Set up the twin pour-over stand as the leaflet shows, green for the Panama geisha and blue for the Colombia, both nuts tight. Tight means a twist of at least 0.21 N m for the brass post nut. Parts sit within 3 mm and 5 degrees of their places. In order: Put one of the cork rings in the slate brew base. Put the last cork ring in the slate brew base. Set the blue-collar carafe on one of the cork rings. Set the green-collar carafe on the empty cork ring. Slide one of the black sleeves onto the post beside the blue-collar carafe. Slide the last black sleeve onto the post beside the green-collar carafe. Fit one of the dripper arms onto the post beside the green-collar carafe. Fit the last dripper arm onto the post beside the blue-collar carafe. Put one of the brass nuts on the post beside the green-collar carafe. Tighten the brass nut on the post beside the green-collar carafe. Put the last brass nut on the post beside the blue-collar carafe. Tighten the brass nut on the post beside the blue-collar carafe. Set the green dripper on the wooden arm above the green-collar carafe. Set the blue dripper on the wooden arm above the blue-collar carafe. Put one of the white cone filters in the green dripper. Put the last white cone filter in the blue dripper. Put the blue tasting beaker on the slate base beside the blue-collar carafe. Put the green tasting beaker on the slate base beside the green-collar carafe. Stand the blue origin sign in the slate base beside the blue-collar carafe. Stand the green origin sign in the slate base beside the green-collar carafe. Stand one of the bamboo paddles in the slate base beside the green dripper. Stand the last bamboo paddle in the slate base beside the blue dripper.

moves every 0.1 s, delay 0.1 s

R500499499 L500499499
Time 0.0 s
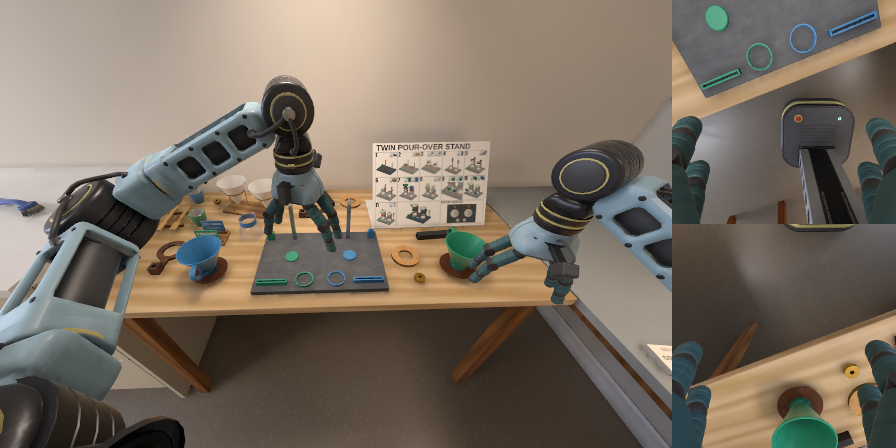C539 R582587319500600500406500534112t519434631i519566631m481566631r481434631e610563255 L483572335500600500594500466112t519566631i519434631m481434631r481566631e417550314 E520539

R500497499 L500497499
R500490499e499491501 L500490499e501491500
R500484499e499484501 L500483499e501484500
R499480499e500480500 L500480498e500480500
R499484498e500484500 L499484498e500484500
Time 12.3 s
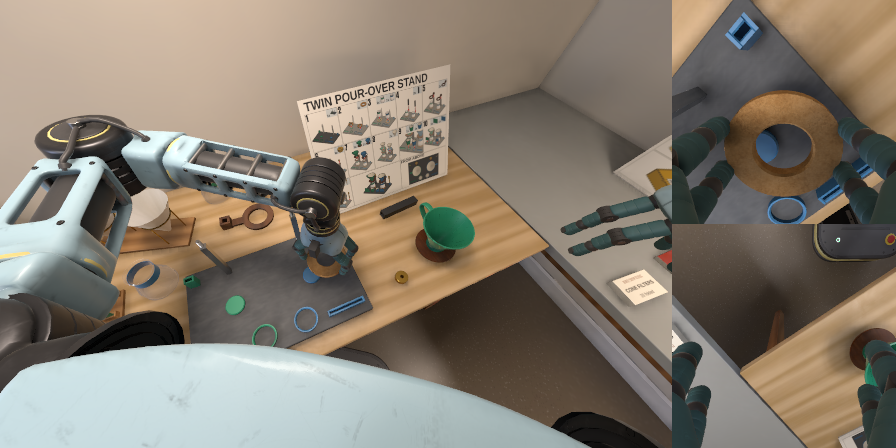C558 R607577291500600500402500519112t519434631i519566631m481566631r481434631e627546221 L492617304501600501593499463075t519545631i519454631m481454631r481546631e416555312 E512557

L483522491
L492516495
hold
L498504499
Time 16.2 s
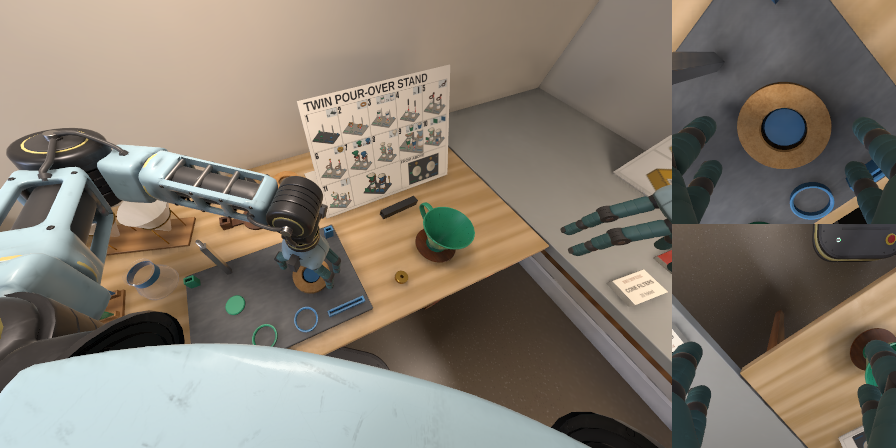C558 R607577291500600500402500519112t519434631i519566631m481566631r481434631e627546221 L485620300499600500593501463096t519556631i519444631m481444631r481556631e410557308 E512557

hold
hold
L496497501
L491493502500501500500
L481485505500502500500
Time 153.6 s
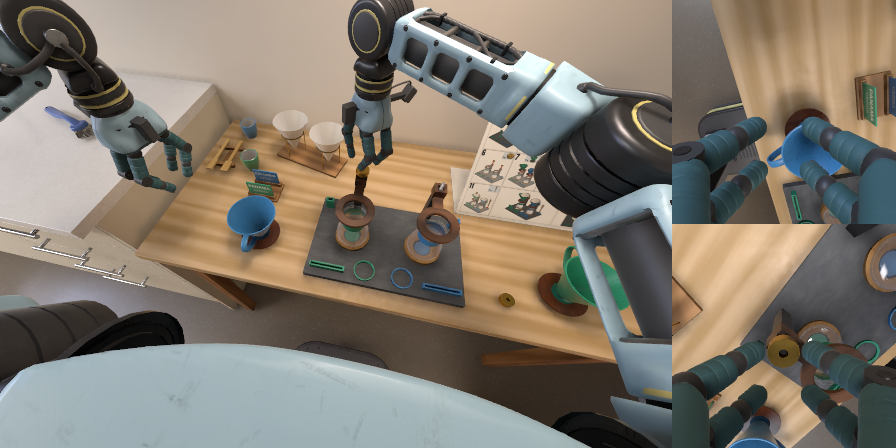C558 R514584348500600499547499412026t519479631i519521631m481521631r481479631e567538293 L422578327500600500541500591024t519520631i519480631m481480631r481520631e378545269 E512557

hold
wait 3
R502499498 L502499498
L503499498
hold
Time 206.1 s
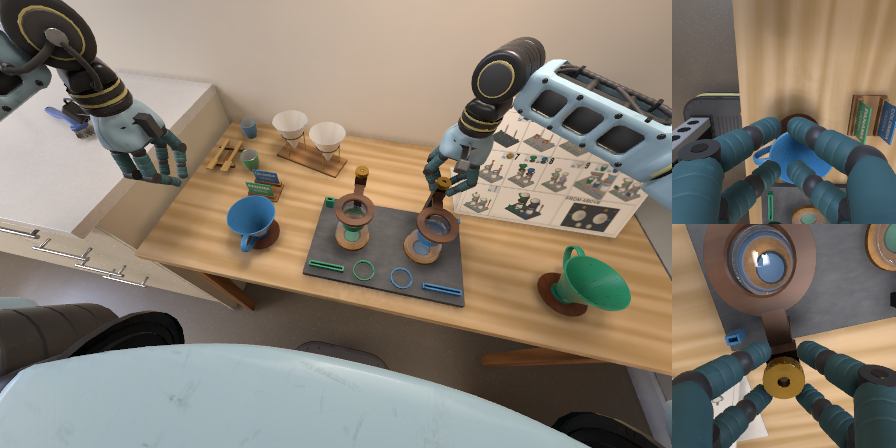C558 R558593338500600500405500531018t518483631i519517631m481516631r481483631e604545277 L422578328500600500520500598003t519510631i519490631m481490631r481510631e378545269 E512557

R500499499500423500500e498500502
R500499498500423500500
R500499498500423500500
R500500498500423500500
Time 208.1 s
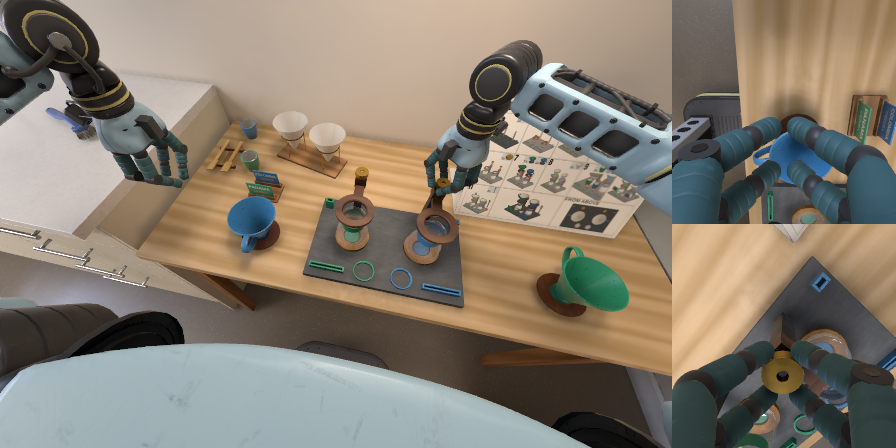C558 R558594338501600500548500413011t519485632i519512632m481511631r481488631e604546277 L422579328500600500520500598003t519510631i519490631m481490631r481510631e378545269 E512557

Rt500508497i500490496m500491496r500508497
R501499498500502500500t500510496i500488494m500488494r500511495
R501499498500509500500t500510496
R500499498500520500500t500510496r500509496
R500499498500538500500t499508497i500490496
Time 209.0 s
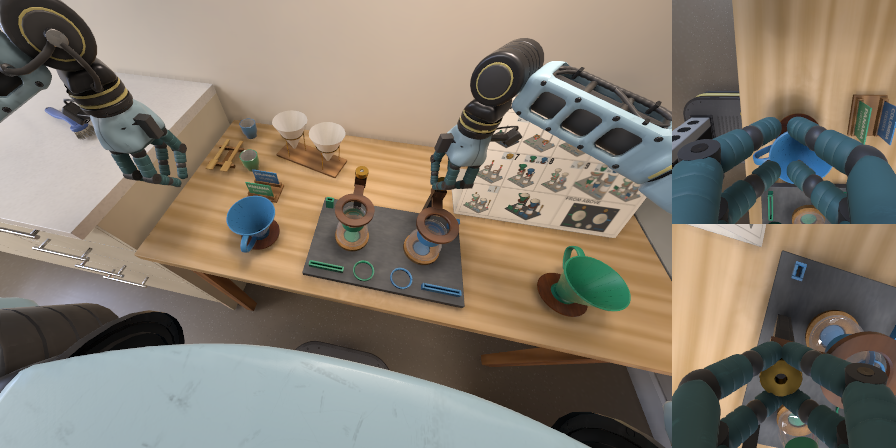C558 R558593338501600500499500400000t519492629i519506629m481505628r481492629e604545277 L422578327500600500520500598003t519510631i519490631m481490631r481510631e378545269 E512557

R500499498500577500500e499498501
R501499498500577500500
R501499498500577500500
R501499498500577500500e499499501
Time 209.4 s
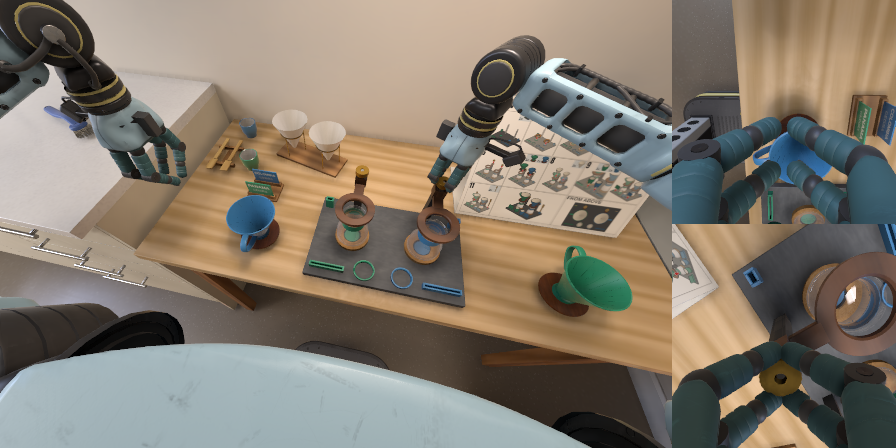C558 R558593338500600500427500432000t519492629i519505629m481505629r481492629e604544277 L422578327500600500520501598003t519510631i519490631m481490631r481510631e378545269 E512557

R502499497500577500500
R502499497500578500500
R502499496500578500500e499497501
R501499496500578500500e499497501
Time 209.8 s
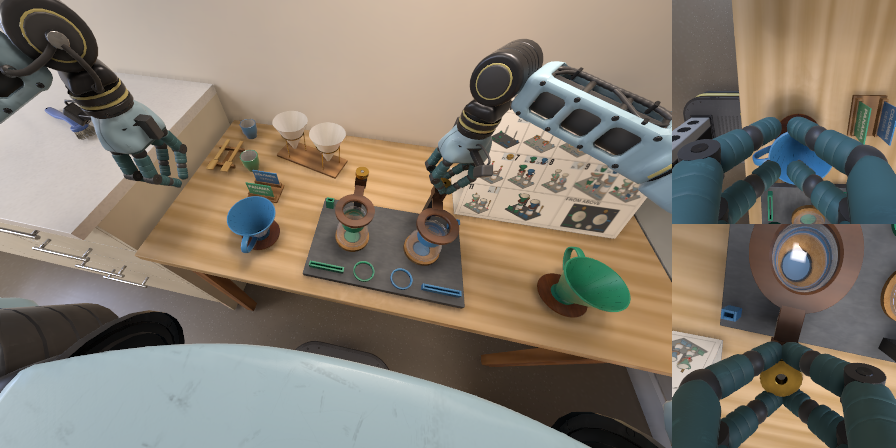C558 R558594338500600500402500518000t519492629i519505629m481505629r481493629e604545276 L422579327500600499520501598003t519510631i519490631m481490631r481510631e378545268 E512557

R501499496500577500500e499497501
R501499496500577501500e500498500
R500499495500577501500e500499500
R500499496500577501500e499499501
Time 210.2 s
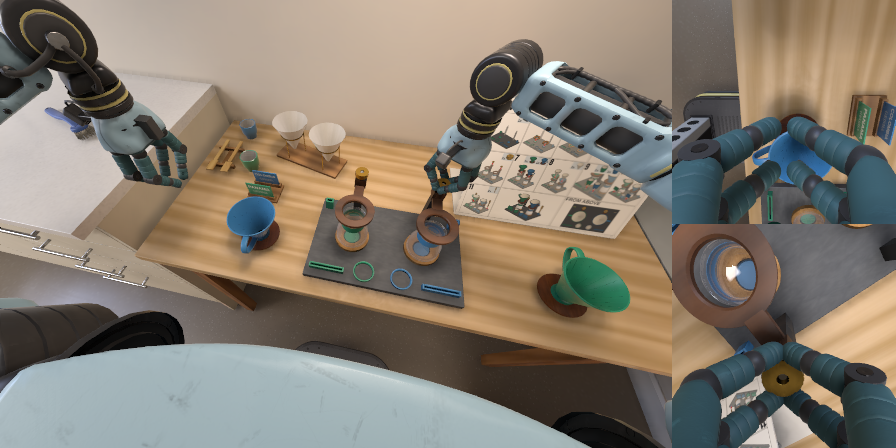C558 R558594338500600500439500579000t519493629i519506629m481506629r481493629e604544276 L422579327500600500520501598003t519510631i519490631m481490631r481510631e377545268 E512557

R500499496500577500500e499499501
R500499496500577500500e499499501
R499499496500577500500e499499501
R500499496500577500500e499499501
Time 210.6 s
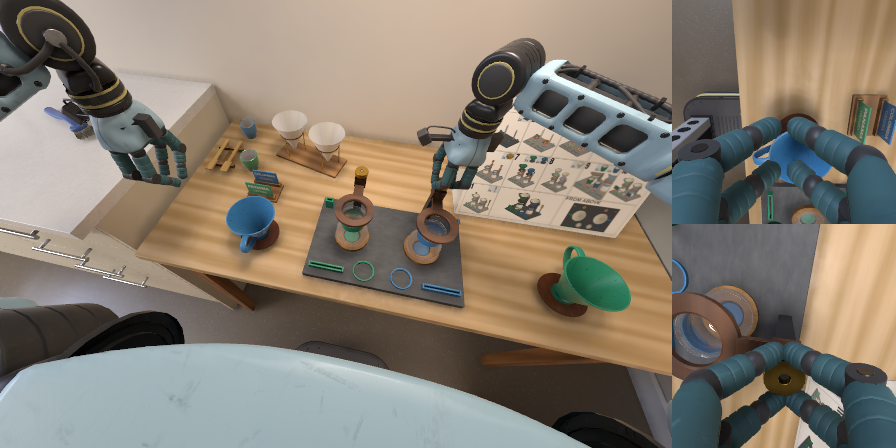C558 R558594338500600500526500596000t519493629i519506629m481506629r481495628e604543276 L421578327500600500520500598003t519510631i519490631m481490631r481510631e377545269 E512557

R500499497500577500500e499500501
R500499497500577500500
R500499497500577500500
R500499497500577500500e498497502
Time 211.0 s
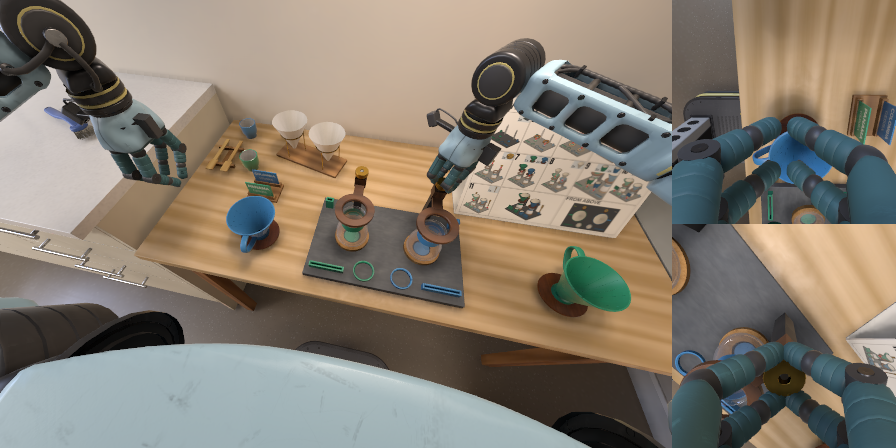C558 R558594338500600500584500555000t519494629i519506629m481506629r481496628e604543276 L422578327500600500520500598003t519510631i519490631m481490631r481510631e377545269 E512557

R500499497500576500500
R499499496500569500500
R499499497500558500500
R499499497500540500500
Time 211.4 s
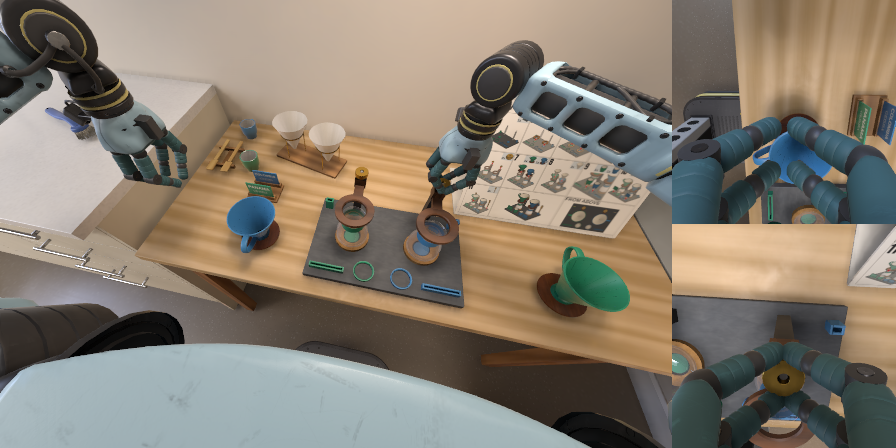C558 R558594338500600500595500470000t519493629i519506629m481505629r481495628e604543276 L422579327500600500520500598003t519510631i519490631m481490631r481510631e377545269 E512557

hold
hold
hold
hold
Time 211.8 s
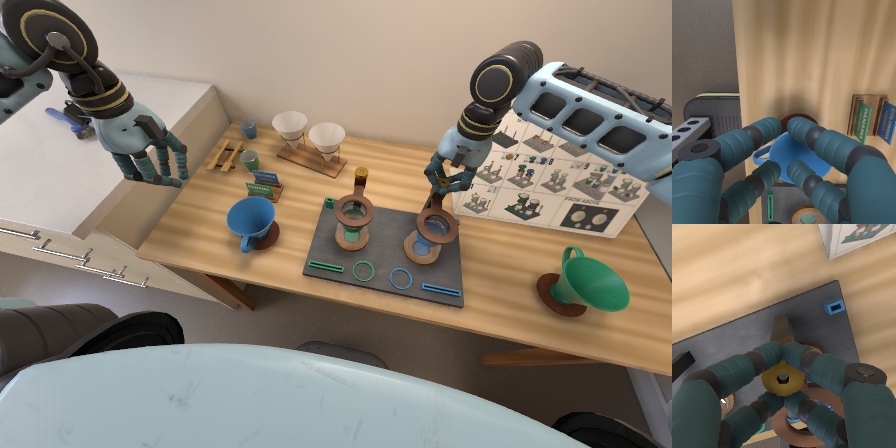C558 R558594338500600500584500446000t519493629i519506629m481505629r481495628e604543276 L421579327500600500520500598003t519510631i519490631m481490631r481510631e377545269 E512557

hold
R500499498500500500500
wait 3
R500499499500500500500
hold
Rm500494497r500505497
hold
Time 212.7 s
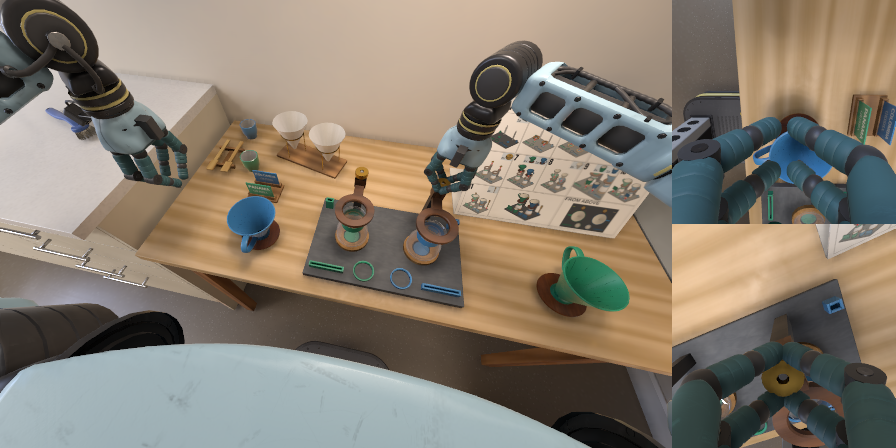C558 R558595338501600500583500444000t519493629i519506629m481505629r481495628e604543277 L422579328500600500520500598003t519510631i519490631m481490631r481510631e377545269 E512557

hold
R500499498t500503499i500494497m500497497r500502498
R499499497500499500500t500497501i500502500m500505500r500495501
R499499497500493501500t500492502i500509502m500513502r500488503
R499499497499485501500t499490502i500511502m500515503r500486503
R499499497499468500500t499491502i500512502m500513503r500488503
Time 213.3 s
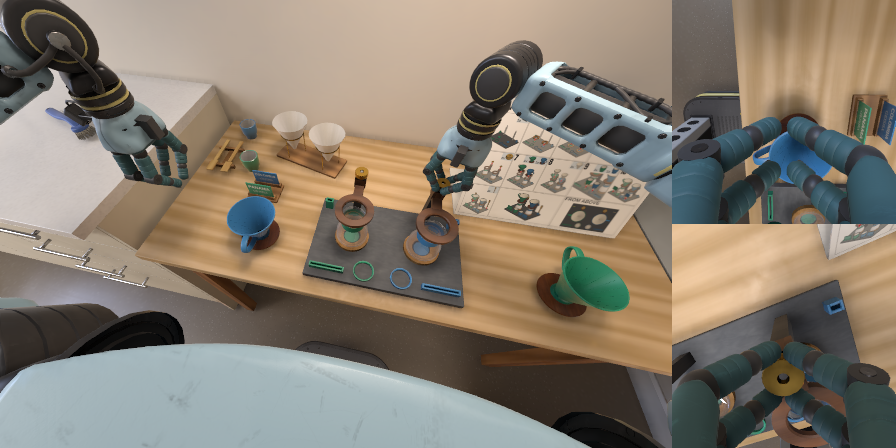C558 R558594338500600500585500447005t519489630i519509630m481511629r481488630e604543276 L422579328500600500520501598003t519510631i519490631m481490631r481510631e377545269 E512557

R500499497500450500500t499494501i500509501m500506501r500494501
R501499498500436500500t500498500m500501500r500499500
R501500499500428500500t500501500i500501500r500501500e499500501
R501500499500425500500i500498500m500498500r500502500
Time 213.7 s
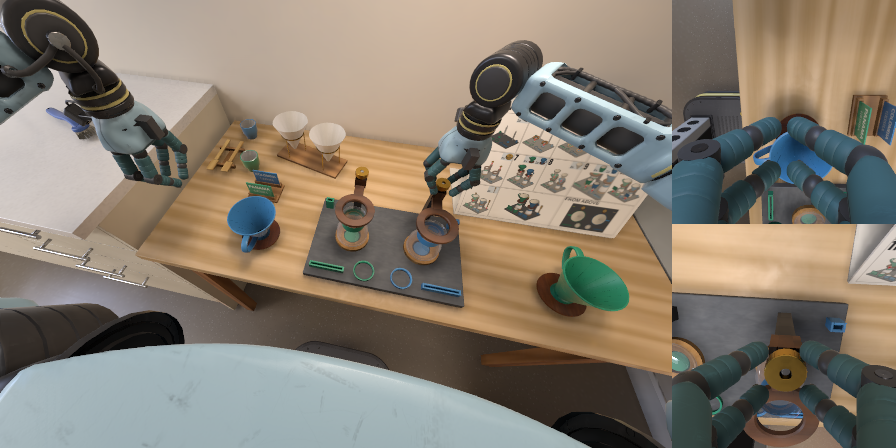C558 R558594338500600500600500496022t518482631i519520631m481519631r481481631e604544277 L422579328500600500520500598003t519510631i519490631m481490631r481510631e378545269 E512557

R501499499500423500500
R500499498500423501500
R501499499500423501500r500501500e500501500
R501499499500423500500i500499500m500499500r500501500
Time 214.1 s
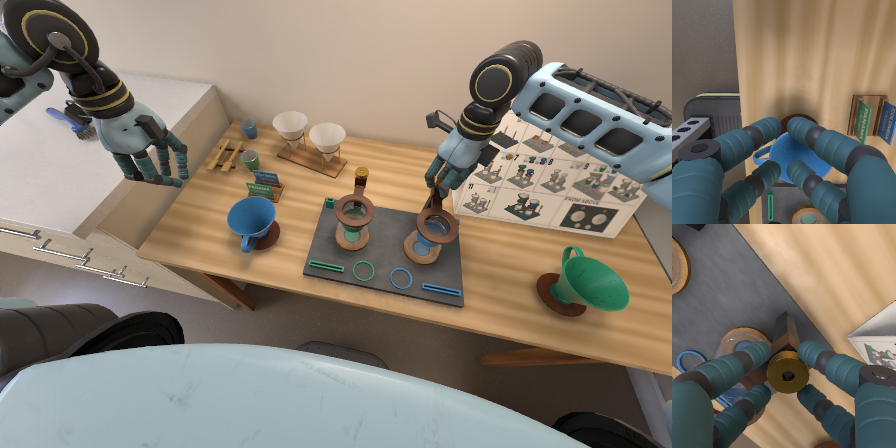C558 R558594338500600500571500570018t518483631i519518631m481518631r481482631e604544277 L422579328500600500520500598003t519510631i519490631m481490631r481510631e378545269 E512557

R501499499500423500500r500501500
R500499499500423500500m500499500
R500500499500423500500e498500502
R500500499500423500500
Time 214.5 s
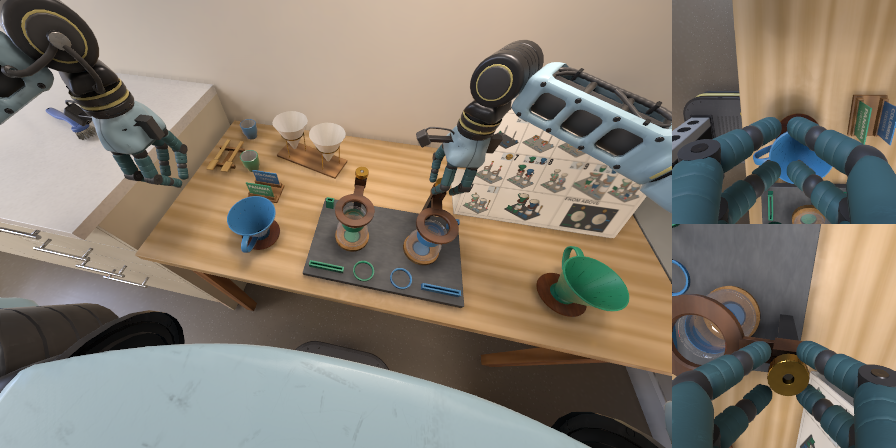C558 R558594338500600500497500600018t518483631i519517631m481517631r481483631e605545277 L422579328500600500520500598003t519510631i519490631m481490631r481510631e378545269 E512557

R501500498500423500500
R500499498500423500500
R501499498500423500500e500500500
R501500499500423500500
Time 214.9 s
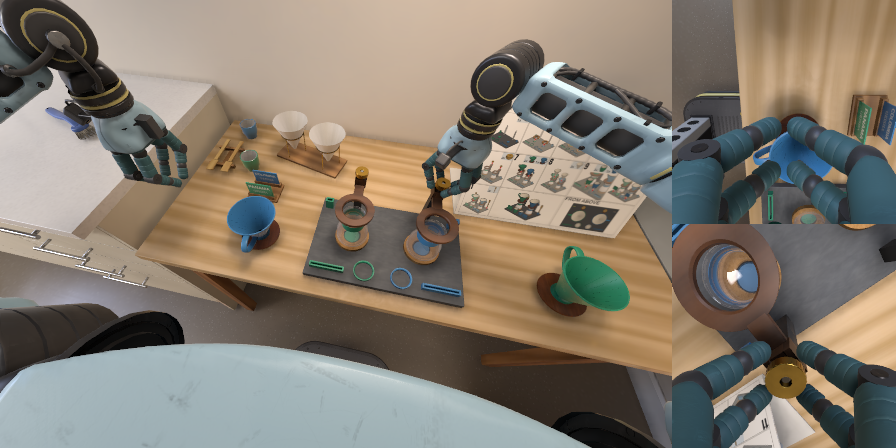C558 R558594338500600500424500565018t518483631i519517631m481517631r481483631e605545277 L422578328500600500520500598003t519510631i519490631m481490631r481510631e378545269 E512557

R501500499500423500500
R500500499500423500500
R500499498500423500500e498499502
R500499498500423500500
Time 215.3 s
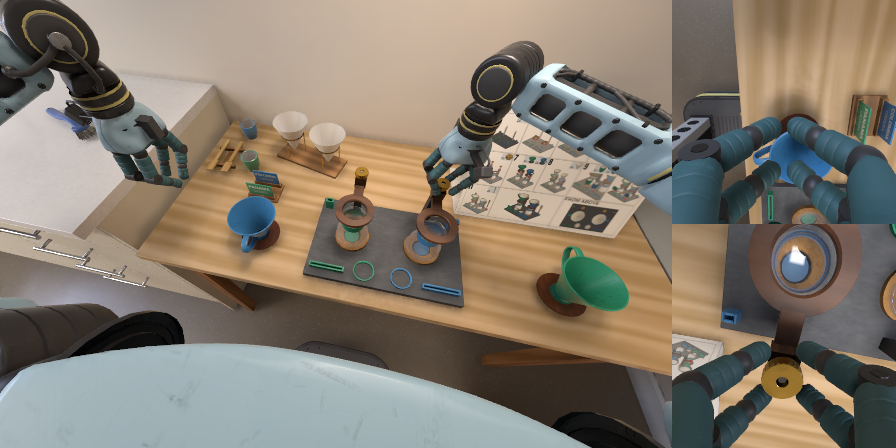C558 R558594338500600500402500478018t518483631i519517631m481517631r481482631e605546277 L422579328500600500520500598003t519510631i519490631m481490631r481510631e378545269 E512557

R500499498500423500500
R500499498500423500500
R501499499500423500500e498500502
R501499499500423500500
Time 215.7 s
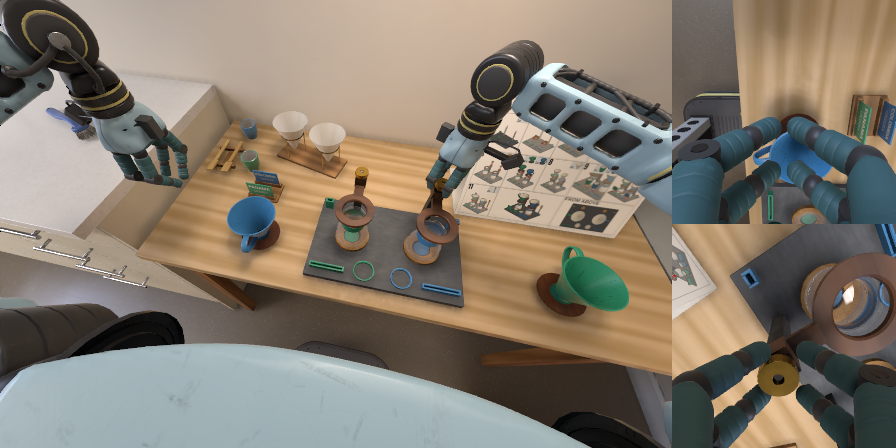C558 R558594337500600500441499419018t518483631i519517631m481517631r481482631e605546277 L422579328500600500520500598003t519510631i519490631m481490631r481510631e378545269 E512557

R501499499501423500500
R500500499501428500500
R500500499501436500500e499500501
R500500499500452500500
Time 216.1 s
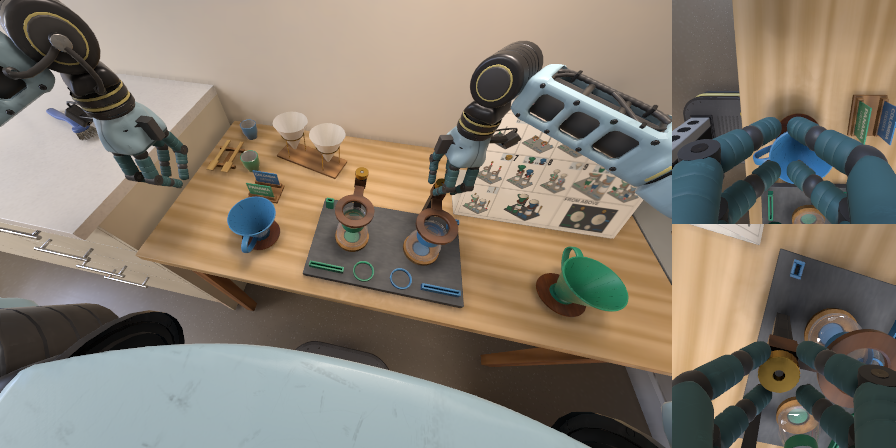C558 R558594338500600500517500401018t518483631i519517631m481517631r481483631e604546277 L422579328500600500520500598003t519510631i519490631m481490631r481510631e378546269 E512557

R500499498500471500500
R500499498500486500500
Rt500501499
hold
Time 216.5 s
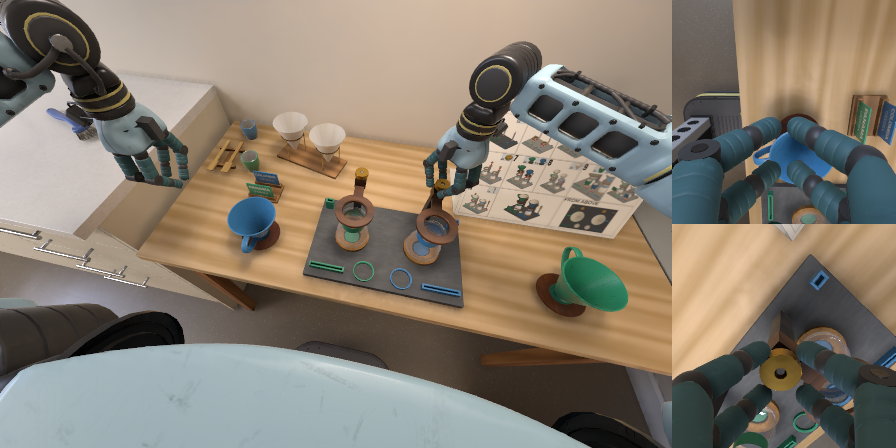C558 R558595337500600500549500413018t519483631i519517631m481517631r481483631e604546277 L422579328500600500520500598003t519510631i519490631m481490631r481510631e378546269 E512557

hold
Ri500499500m500499500r500502500
Rt500499500i500495500m500495500r500506500
hold
Ri500495500m500495500r500505500
Ri500499500m500499500r500501500
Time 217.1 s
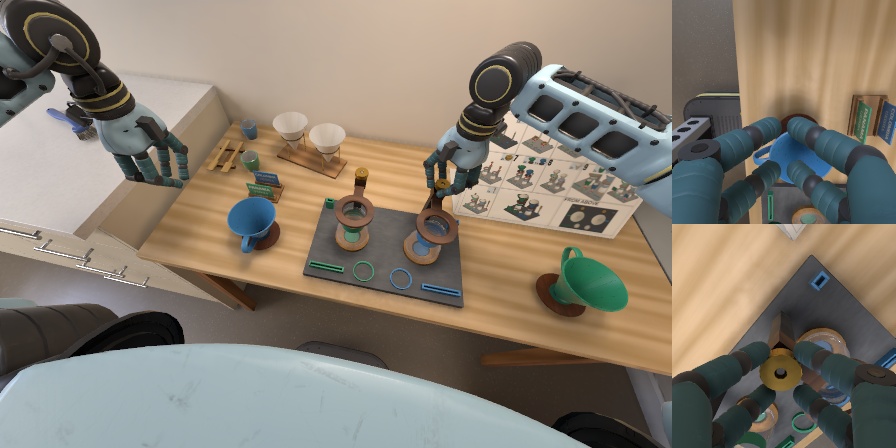C558 R558595337500600500549500413015t519482631i519513631m481513631r481487631e604546277 L422579328500600500520500598003t519510631i519490631m481490631r481510631e378546269 E512557

Rt500504499i500495498m500496498r500505498
Rm500496498
R501500499500506500500t500505499i500494498m500496498r500505498
R501499499500514500500m500497499
R500499499500531500500
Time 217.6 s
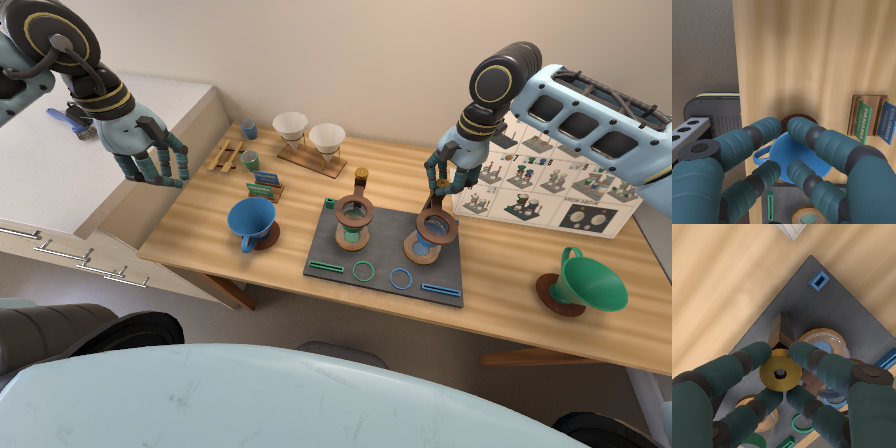C558 R558595337500600500548500412011t519484631i519511631m481509629r481492630e604546277 L422579328500600500520500598003t519510631i519490631m481490631r481510631e377546269 E512557

R500499498500549500500t500504499i500495498m500498500r500503499e499499501
R500500498500564500500i500494498m500497499r500504499
R501500498500572500500t500506498i500493497m500496498r500505498
R501500498500576500500t500507498i500493497m500495498r500506497e500497499
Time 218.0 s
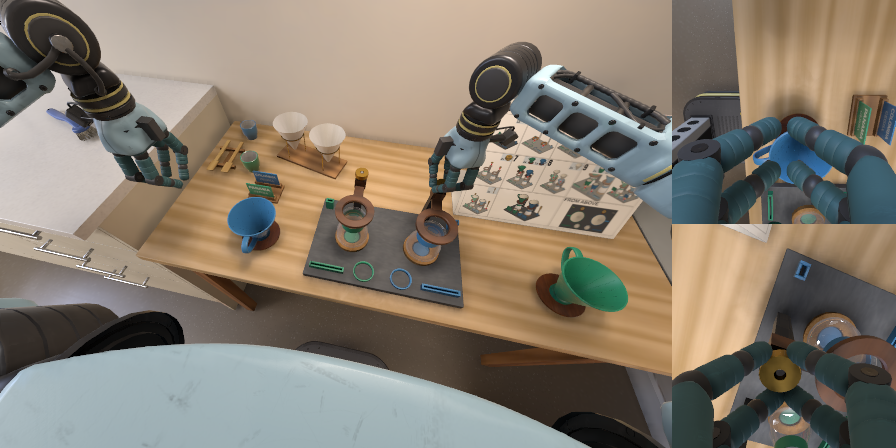C558 R558595337500600500508500400009t519484631i519510630m481507629r481493630e604547277 L422579328500600500520500598003t519510631i519490631m481490631r481510631e378546269 E512557

R501499498500577500500t500508497i500492496m500494497r500507496 Le501503502
R501499498500577500500t500508497m500493497r500508496
R502499497500577500500
R502499497500577500500i500492496m500493497r500508496
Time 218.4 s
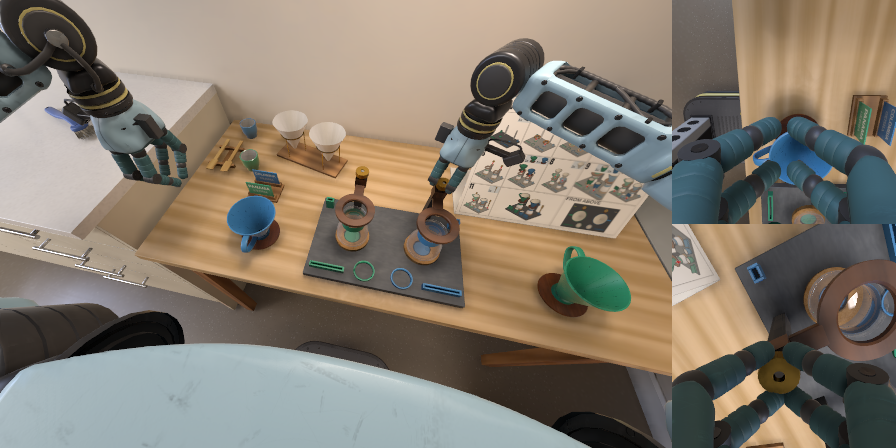C558 R558594338500600500426500433003t519487630i519506629m481506628r481494629e605544276 L422578327500600500520500598003t519510631i519490631m481490631r481510631e378545269 E512557

R502499496500577500500
R502499496500577500500
R502499495500578500500
R501499495499578500500t499504499i500493497m500492497r500509497e498500502
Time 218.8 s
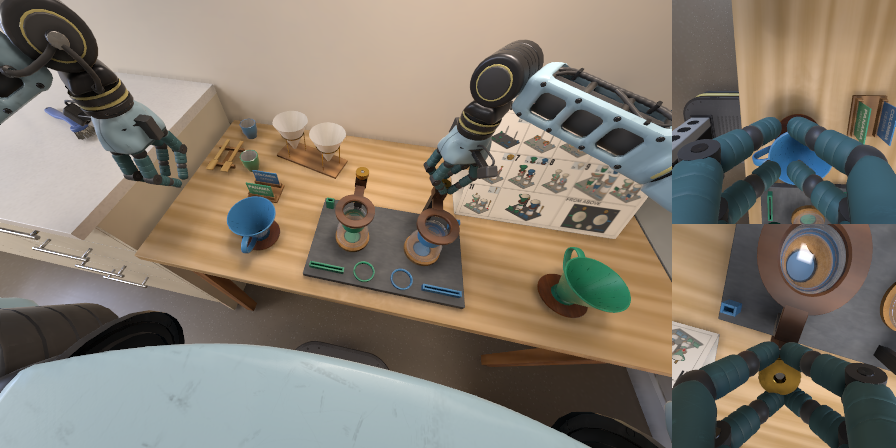C558 R558594338500600501400500499000t519490629i519505628m481506628r481494629e605545276 L422579327500600499520501598003t519510631i519490631m481490631r481510631e378545268 E512557

R501499494499578501500e499498501
R500499494500577501500
R500499494500577500500i500492497m500491496
R499499495500577500500t500503499i500491496m500491496
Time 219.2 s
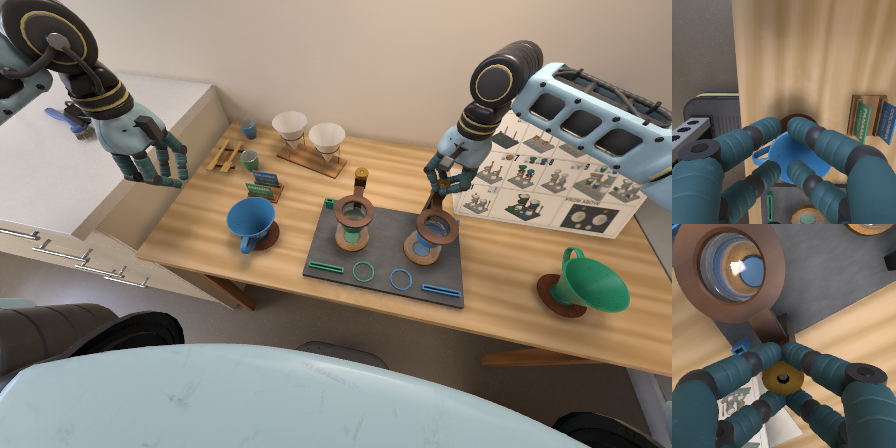C558 R558594338500600500432500573000t519491629i519506629m481506629r481497629e604545276 L421579327500600499520501598003t519510631i519490631m481490631r481510631e377545268 E512557

R499499495500577500500e498499502
R499499495500577500500t500503499e498498502
R499499496500577500500e498497502
R499499496500577500500t500503499m500490496r500505497e498499502
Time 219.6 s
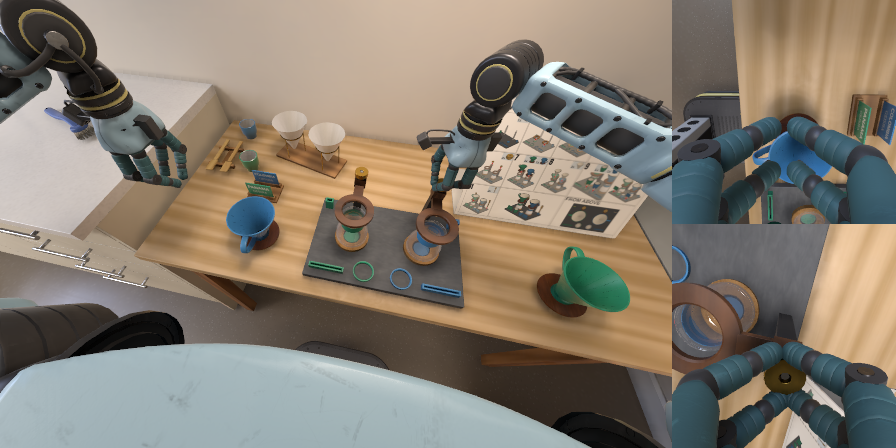C558 R558594338500600500508500600000t519492629i519506629m481507629r481498628e604544276 L421579327500600500520501598003t519510631i519490631m481490631r481510631e377545268 E512557

R499499496500577500500e498499502
R499499496500577500500e499499501
R499499496500577500500e499500501
R499499496500577500500e499500501
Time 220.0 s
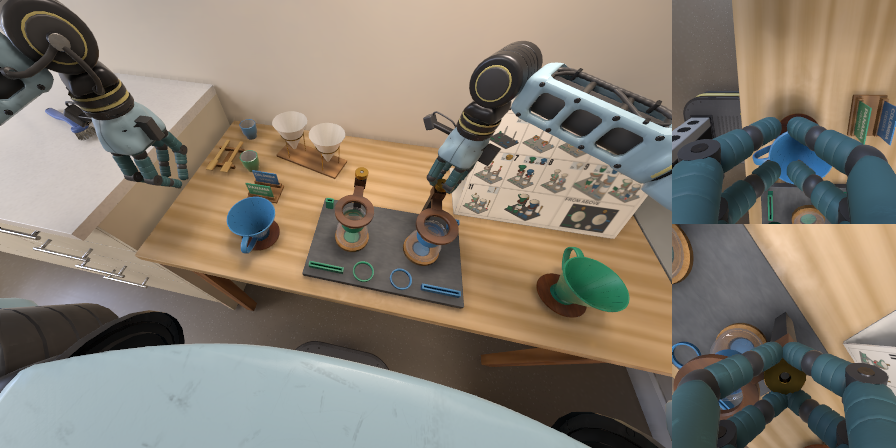C558 R558595338500600500584500554000t519492629i519506629m481506629r481498628e604544276 L421579327500600500520501598003t519510631i519490631m481490631r481510631e377545268 E512557

R499499496500577500500e499500501
R499499496500572500500e499500501
R499499496500564500500e500498499
R499499496500548500500
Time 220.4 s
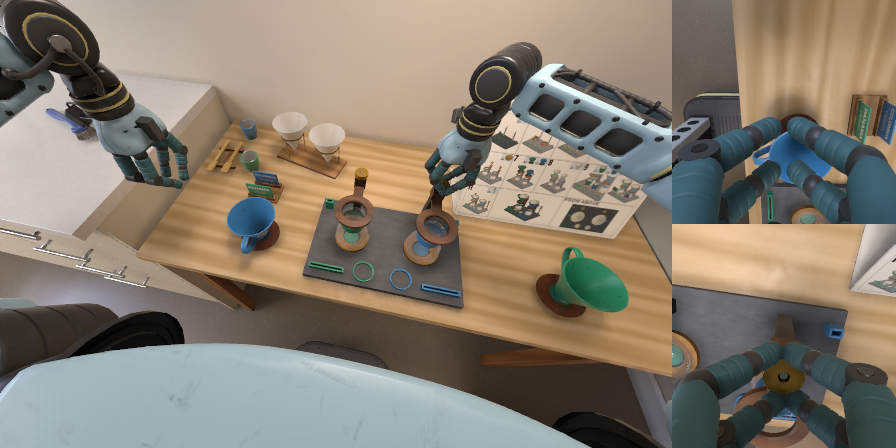C558 R558595338500600500599500485000t519492629i519506629m481505629r481497629e604544276 L421579327500600500520501598003t519510631i519490631m481490631r481510631e377546268 E512557

R499499496500529500500
hold
hold
hold
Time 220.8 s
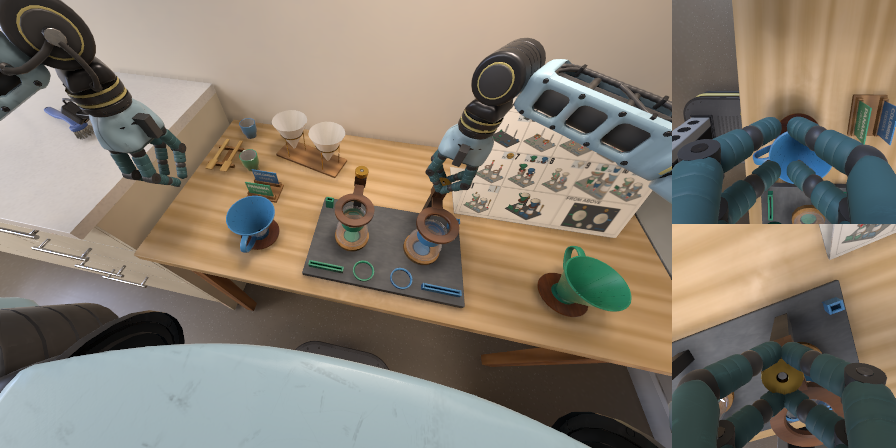C558 R558594338500600500584500446000t519491629i519506629m481504629r481497629e604542276 L421578327500600499520501598003t519510631i519490631m481490631r481510631e377545269 E512557

hold
R500499498500500500500
hold
hold
hold
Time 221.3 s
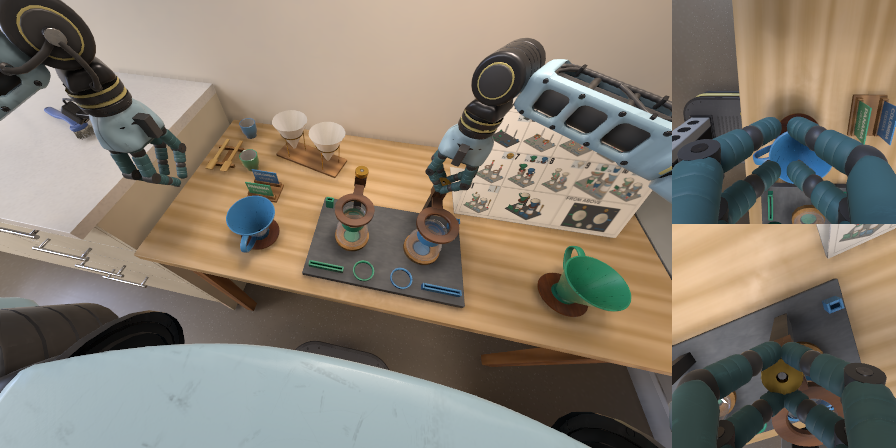C558 R558594338500600500583500445000t519491629i519505629m481504629r481496629e604542276 L422578327500600500520500598003t519510631i519490631m481490631r481510631e377545269 E512557

hold
R500499499500500500500
hold
Rm500494497r500505497
Rt499504498m500495496r500505496
R500499498t499504499i500492497m500496497r500504497 L502499499
R499499497500499500500t499501500i500497499m500502499r500498499 L506499498501500499500
R498499496500496500500t500495501i500506501m500511502r500488502 L513499497503500498500
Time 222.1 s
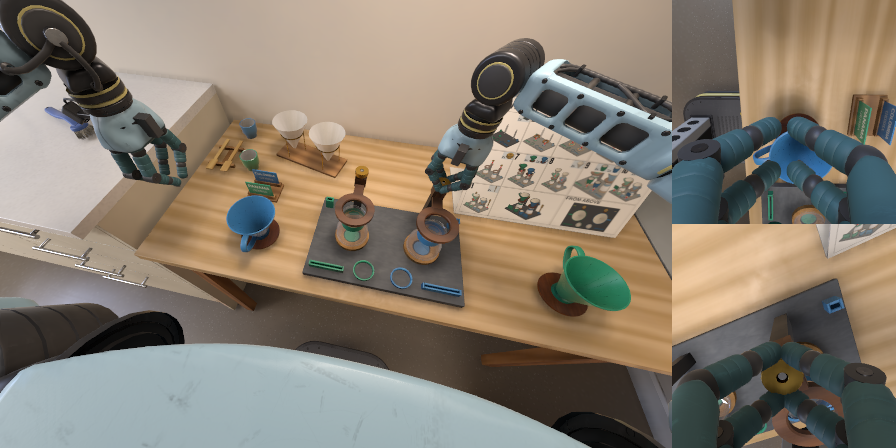C558 R558594338500600500583500445000t519491629i519505629m481504628r481496628e604543277 L422578328500600500520500598003t519510631i519490631m481490631r481510631e378545269 E512557

R498499496499488500500t500493502i500511502m500516503r500483503 L527500496505500497500
R498499496499476500500t500492502i500512502m500516503r500483503 L540500495507500496500
R499499496499457500500t500494502i500511502m500510502r500490502 L555499494508500494500
R500499497500441501500t499496501i500508501m500503501r500497501 L566499493510500493500
